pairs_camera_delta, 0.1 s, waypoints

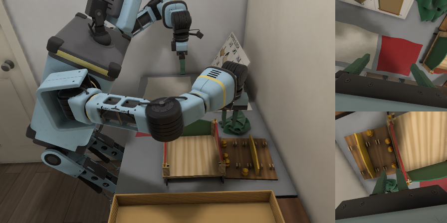R 231 42 967, 6 82 57, -99 0 10, 25. L 68 -214 1186, 7 81 58, -1 59 -81, 110. Base. Camera 1527, -7 -81 -58

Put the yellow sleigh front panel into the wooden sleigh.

R: position x=+78 y=+16 z=+2 rotation rx=-0.2 ry=+0.9 rz=+0.1 | L: position x=-1 y=+0 z=-1 rotation rx=-0.7 ry=-0.2 rz=+0.1 | base forward=+0 left=+0 turn_left=+0.0
